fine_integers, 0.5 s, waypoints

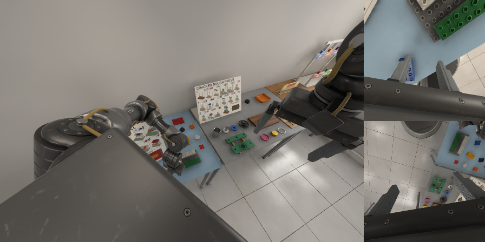R 383 -50 550, 0 0 -100, 0 100 0, 110. L 267 228 57, 1 0 -100, 18 -98 0, 50. Base. Camera 110 49 806, 50 40 -77, 62 -78 0
38284,-5014,55021,7,-31406,-2,11000,26664,22803,5724,31254,2908,86,5050,0,0,0

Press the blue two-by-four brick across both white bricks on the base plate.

38298,-5016,55031,7,-31410,0,11000,20683,25151,5559,30532,7311,97,5050,5,8,-1
